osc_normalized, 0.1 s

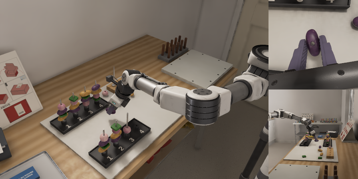R 785 179 889, 42 2 -91, 5 -100 0, 24. Base. Camera 304 924 1643, 36 -73 -58, -88 -47 5

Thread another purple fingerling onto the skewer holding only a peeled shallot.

[-0.037, 0.020, 0.045, -0.001, -0.001, 0.115, 0.61, 0.000, 0.000, 0.000]
